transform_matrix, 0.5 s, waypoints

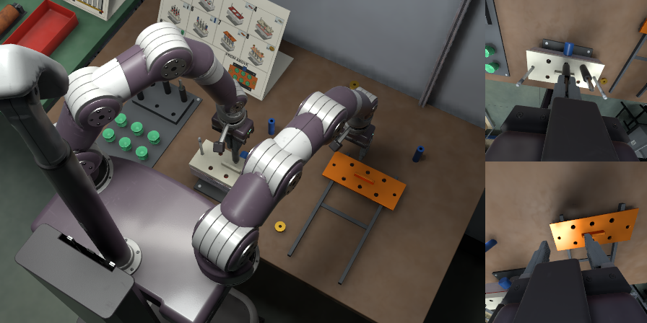R 565 -254 103, -1 0 -100, 1 -100 0, 70. L 375 -4 194, 0 0 -100, 0 -100 0, 9. Base. Camera -250 -457 1573, 38 26 -89, 52 -85 -3
right matrix: 1.000 0.011 -0.005 0.565 0.011 -1.000 0.003 -0.254 -0.005 -0.003 -1.000 0.103; gripper: 0.070
left matrix: 1.000 0.005 -0.003 0.375 0.005 -1.000 -0.003 -0.004 -0.003 0.003 -1.000 0.194; gripper: 0.009
base: 0.000 0.000 0.000

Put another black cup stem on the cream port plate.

right matrix: 1.000 0.006 -0.008 0.565 0.006 -1.000 0.006 -0.253 -0.008 -0.006 -1.000 0.103
left matrix: 1.000 0.003 -0.002 0.375 0.003 -1.000 -0.003 -0.004 -0.002 0.003 -1.000 0.180; gripper: 0.000
base: -0.001 0.001 0.000
